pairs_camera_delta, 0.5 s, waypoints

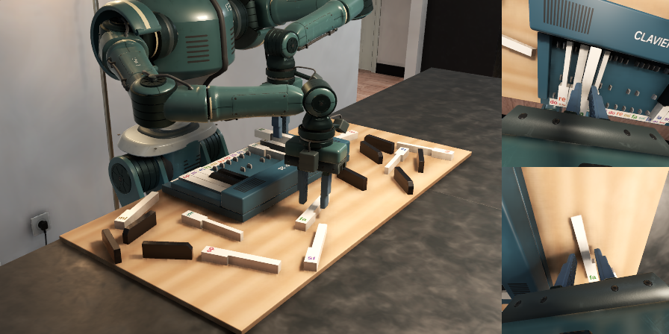R 125 64 1218, 0 92 39, 89 18 -43, 34. L 71 -85 1451, 2 92 39, -63 31 -71, 15. Base. Camera 587, -1 -92 -40

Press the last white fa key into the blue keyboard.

R: position x=+0 y=+10 z=+4 grip=-33 | L: position x=+0 y=+18 z=+8 rotation rx=-0.1 ry=+0.0 rz=+0.0 grip=-15 | base forward=+0 left=+0 turn_left=+0.0
